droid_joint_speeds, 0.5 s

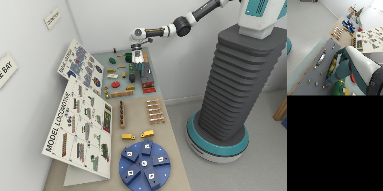R joints 42 30 51 59 -88 -76, 540 -403 923, 0 2 -100, 50 86 2, 72, tips 15 -12 123, 15 106 124, 7 44 74, -10 41 65, -22 39 59. Torso joints 449. Base. Camera 1063 387 1553, -41 -62 -67, -79 60 -8

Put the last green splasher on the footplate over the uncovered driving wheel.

[-0.04, 0.05, 0.22, 0.05, -0.11, 0.16, 0.25, 0.000, 0.000, 0.000, 0.000, 0.000, 0.000, 0.000, 0.000, 0.000, 0.000, 0.000, 0.000, 0.000, 0.000, 0.000, 0.000, 0.000, 0.000, 0.000]
